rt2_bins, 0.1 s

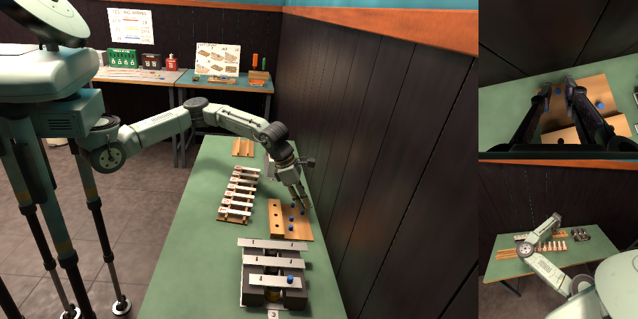R 862 -152 60, 47 -21 -86, -42 -91 0, 23. Base. Camera 511 -833 607, 16 86 -49, 99 -15 6

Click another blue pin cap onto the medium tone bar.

0 128 128 126 128 128 128 207 128 128 128
